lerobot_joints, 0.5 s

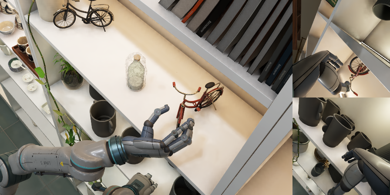R joints 159 52 71 117 77 106 -153, 409 -123 40, 0 0 -100, 100 0 0, 93, tips 15 -10 122, 21 103 119, 4 105 123, -13 105 119, -28 101 98. L joints 150 -1 101 49 -92 -45 -40, 476 -171 467, 95 -1 31, 3 100 -4, 52, tips 15 -14 122, 21 -81 123, 4 -81 123, -13 -82 119, -28 -83 106. Torso joints 842. Camera 95 -308 1098, 50 29 -82, 58 -81 7
{"right_j1.pos": 159.1, "right_j2.pos": 52.1, "right_j3.pos": 70.7, "right_j4.pos": 116.6, "right_j5.pos": 76.6, "right_j6.pos": 106.0, "right_j7.pos": -152.8, "right_grip.pos": 100, "right_thumb_x.pos": 14.8, "right_thumb_y.pos": -9.7, "right_thumb_z.pos": 122.0, "right_index_x.pos": 21.3, "right_index_y.pos": 103.4, "right_index_z.pos": 119.1, "right_middle_x.pos": 3.9, "right_middle_y.pos": 105.1, "right_middle_z.pos": 122.9, "right_ring_x.pos": -12.6, "right_ring_y.pos": 105.4, "right_ring_z.pos": 119.5, "right_little_x.pos": -28.4, "right_little_y.pos": 101.5, "right_little_z.pos": 98.4, "left_j1.pos": 149.8, "left_j2.pos": -1.3, "left_j3.pos": 100.7, "left_j4.pos": 49.1, "left_j5.pos": -92.2, "left_j6.pos": -45.1, "left_j7.pos": -40.1, "left_grip.pos": 56, "left_thumb_x.pos": 15.2, "left_thumb_y.pos": -13.9, "left_thumb_z.pos": 121.5, "left_index_x.pos": 21.0, "left_index_y.pos": -80.6, "left_index_z.pos": 122.7, "left_middle_x.pos": 3.8, "left_middle_y.pos": -80.9, "left_middle_z.pos": 122.7, "left_ring_x.pos": -12.8, "left_ring_y.pos": -81.6, "left_ring_z.pos": 119.5, "left_little_x.pos": -27.8, "left_little_y.pos": -83.2, "left_little_z.pos": 106.1, "t1.pos": 841.6}

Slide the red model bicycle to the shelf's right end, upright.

{"right_j1.pos": 159.0, "right_j2.pos": 52.0, "right_j3.pos": 70.7, "right_j4.pos": 116.5, "right_j5.pos": 76.5, "right_j6.pos": 105.9, "right_j7.pos": -152.8, "right_grip.pos": 100, "right_thumb_x.pos": 14.8, "right_thumb_y.pos": -9.7, "right_thumb_z.pos": 122.0, "right_index_x.pos": 21.3, "right_index_y.pos": 103.4, "right_index_z.pos": 119.1, "right_middle_x.pos": 3.9, "right_middle_y.pos": 105.1, "right_middle_z.pos": 122.9, "right_ring_x.pos": -12.6, "right_ring_y.pos": 105.3, "right_ring_z.pos": 119.5, "right_little_x.pos": -28.4, "right_little_y.pos": 101.5, "right_little_z.pos": 98.4, "left_j1.pos": 154.9, "left_j2.pos": 1.3, "left_j3.pos": 102.7, "left_j4.pos": 58.0, "left_j5.pos": -92.9, "left_j6.pos": -53.0, "left_j7.pos": -29.3, "left_grip.pos": 56, "left_thumb_x.pos": 15.2, "left_thumb_y.pos": -13.6, "left_thumb_z.pos": 121.5, "left_index_x.pos": 20.9, "left_index_y.pos": -80.5, "left_index_z.pos": 122.7, "left_middle_x.pos": 3.8, "left_middle_y.pos": -80.9, "left_middle_z.pos": 122.7, "left_ring_x.pos": -12.7, "left_ring_y.pos": -81.1, "left_ring_z.pos": 119.5, "left_little_x.pos": -27.8, "left_little_y.pos": -83.4, "left_little_z.pos": 106.2, "t1.pos": 841.6}
